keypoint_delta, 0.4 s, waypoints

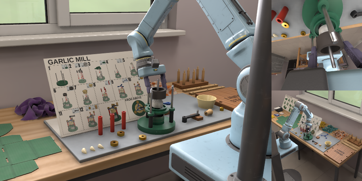R 59 324 1088, 21 93 -32, 83 0 56, 63. Base. Camera 1252, 0 29 96, 100 -1 0

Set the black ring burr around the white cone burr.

R500526500504500504495500498 B500500500
